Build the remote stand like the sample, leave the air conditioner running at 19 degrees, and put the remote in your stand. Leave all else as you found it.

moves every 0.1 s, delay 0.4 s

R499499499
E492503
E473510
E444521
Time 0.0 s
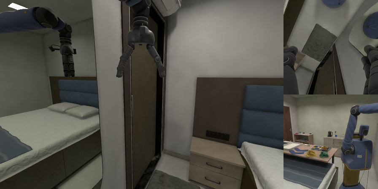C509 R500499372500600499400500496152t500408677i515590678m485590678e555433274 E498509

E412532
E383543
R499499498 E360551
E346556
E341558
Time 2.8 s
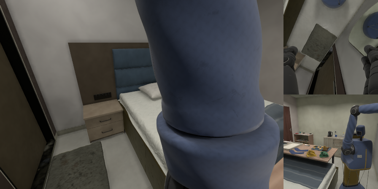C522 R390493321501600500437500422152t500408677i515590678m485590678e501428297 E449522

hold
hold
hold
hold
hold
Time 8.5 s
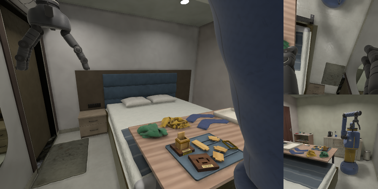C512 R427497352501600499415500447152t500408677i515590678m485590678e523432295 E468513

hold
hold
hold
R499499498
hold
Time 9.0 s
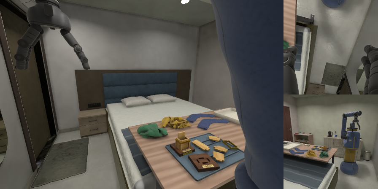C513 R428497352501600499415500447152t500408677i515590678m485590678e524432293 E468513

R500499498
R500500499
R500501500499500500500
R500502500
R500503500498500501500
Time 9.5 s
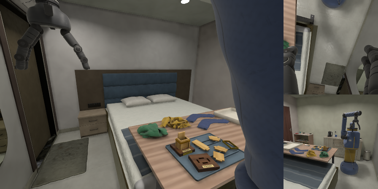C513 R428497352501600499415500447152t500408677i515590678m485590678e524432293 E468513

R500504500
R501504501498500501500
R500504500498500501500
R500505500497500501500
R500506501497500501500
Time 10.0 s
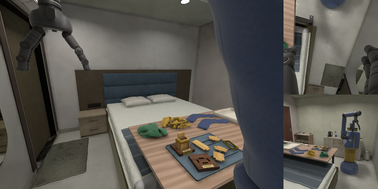C513 R428499353500600497415498447152t500408677i515590678m485590678e525433296 E468513

R501507502497500501500
R501507502497500501500
R501508503496500501500
R501508503496500501500
R501508503496500502500
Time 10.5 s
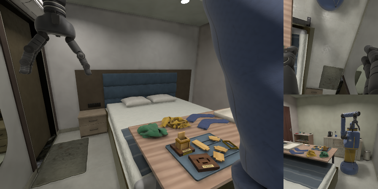C513 R428502354498600492415495447152t500408677i515590678m485590678e528434304 E468513

R502509503496501502500
R503509504495501502500
R503509503495500502500
R503510503495500502500
R503510504495501502500
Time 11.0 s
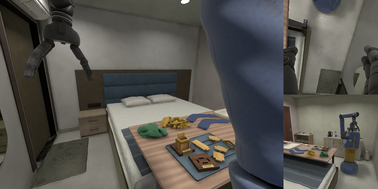C513 R429507356496599485416489448152t500408677i515590678m485590678e533437314 E468513

R504510505495501502500
R504510505495501503500
R505510505494502503500
R506510506494502503500e517522533
R506511506494502503500e516523533
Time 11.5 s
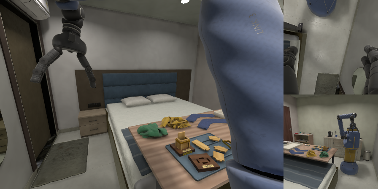C513 R430513359493597476415481450152t500408677i515590678m485590678e539443327 E468513

R507511506494502503500e518523531
R508510506494502503500e519523530
R509510507494502503500e520525530
R509510508494502503500e520527528
R510510508494503504500e521529528
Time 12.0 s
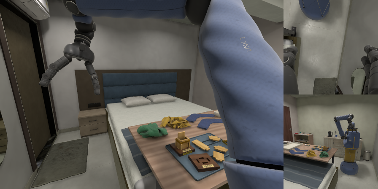C513 R433519362487593466415472455152t500408677i515590678m485590678e548453343 E468513

R511510508494504504500e524531528
R512510509494504503500e524531526
R513510509493504503500e523531525
R514511510493504504500e525533523
R515511511494504504500e527535521
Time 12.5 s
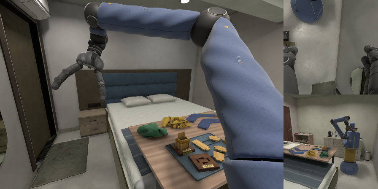C513 R438525367479588457415462463152t500408677i515590678m485590678e559466358 E468513

R516510512494505504500e527535520
R517510512494505504500e528535518
R519511512494506503500e529536516
R520511512494506503500e529537514
R521510512494506503500e530538511
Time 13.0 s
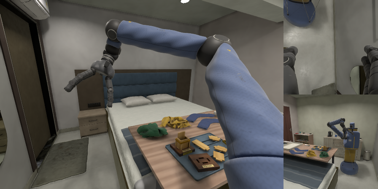C513 R445531373470581449416453475152t500408677i515590678m485590678e572483370 E468513

R522511513494507503500e531538509
R524511514495508503500e532537506
R525510514495508503500e533537504
R526510513495508503500e533537502
R527511513495508503500e533536499
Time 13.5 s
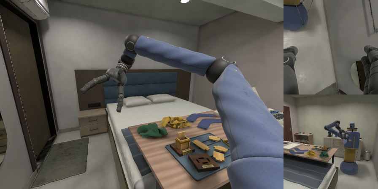C513 R456537380459573445417446490152t500408677i515590678m485590678e587502378 E468513

R528512513495508503500e533534496
R529511513495509502500e533534494
R531511512495509502500e533533492
R532511512495509502500e534532489
R533511511496510502500e534531486
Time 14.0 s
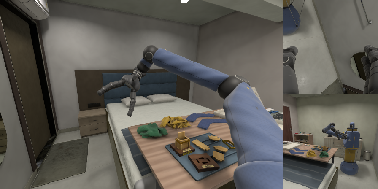C513 R469544388447565445420441508152t500408677i515590678m485590678e605522380 E468513

R534511511496510501500e533530485
R535510510496510501500e531527483
R535510509496510501500e532525480
R536510508496511500500e532524478
R537509508497511500500e531521476
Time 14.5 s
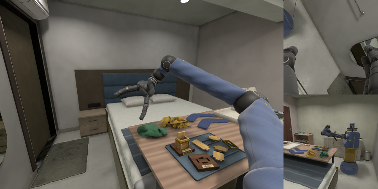C513 R486550396435558451425440527152t500408677i515590678m485590678e623539375 E468513

R537509506497511500500e530519474
R537508505497511500500e530517472
R537508504497511499500e528515472
R538508503497510499500
R537508502497510498500
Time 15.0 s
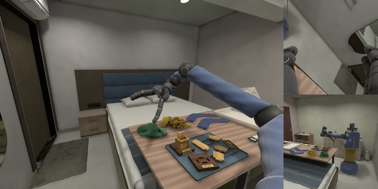C513 R505556402426554461433442546152t500408677i515590678m485590678e641552364 E468513

R538507501498511498500
R537507500498511498500
R537507498497510498500
R536507498498510497500e521503467
R536507497498510497500e521500466
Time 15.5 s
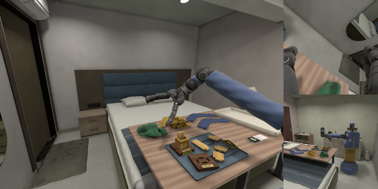C513 R525561405420553473443446562152t500408677i515590678m485590678e656560348 E468513

R538508496498510496500e521496464
R538506494498510496500
R533505494498509496500
R531504494498509497500e514495468
R531504493498508496500e514491469
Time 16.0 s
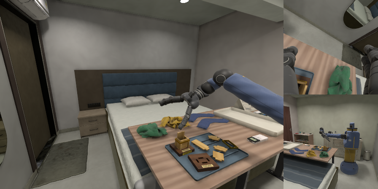C513 R545566406418556487454451574152t500408677i515590678m485590678e668562331 E468513

R530503492498508496500e513490469
R528503492499508496500e511490469
R528502491499508496500e508488470
R527500491499507496500e508488472
R525499491499507496500e506486473
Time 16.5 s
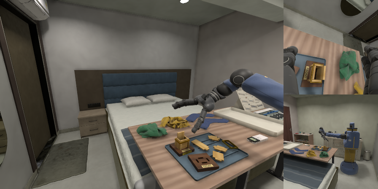C513 R563570404421561498465457583152t500408677i515590678m485590678e677560314 E468513

R523499491499507495500e505487476
R522498491499506495500e505485476
R521497491499506496500e504485476
R519496491499506496500e504487477
R518496491499505496500e502485480
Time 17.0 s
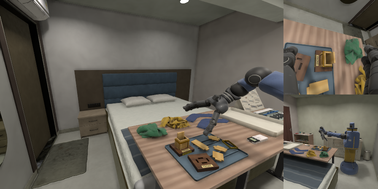C513 R578571400426566508474461588152t500408677i515590678m485590678e682554298 E468513

R517496492499505496500e502485480
R515496492500505497500e500487482
R514496492500505497500e500488482
R513495493500504497500e500487483
R512495493500504497500e499488486
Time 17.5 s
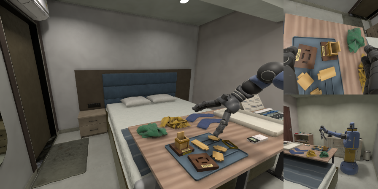C513 R589570397432572514481464591152t500408677i515590678m485590678e684546287 E468513

R510496494500503497500e499489488
R509496494500503497500e499490489
R508495494500503497500e499491490
R507495495500503498500e498490491
R506496496500502498500
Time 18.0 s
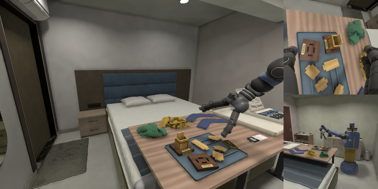C513 R597569393437576519486465593152t500408677i515590678m485590678e684540277 E468513

R505497496500502498500
R503497497
R503497497499501499500
R502497498499501499500e499493496
R501498498500501499500
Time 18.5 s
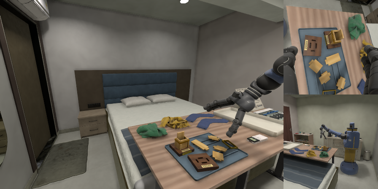C513 R601567391442578522489466593152t500408677i515590678m485590678e684535272 E468513

R500498498
hold
hold
hold
hold
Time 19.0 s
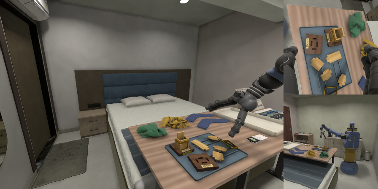C513 R603567390444579523491466594152t500408677i515590678m485590678e683532269 E468513

hold
R498497499
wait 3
R500504500501499497500t500508500i500492500m500492500e498492498
R501510501502498494500t500512500i500488500m500488500e494481498
R502516502502496490500t500511500i500489500m500489500e492471497
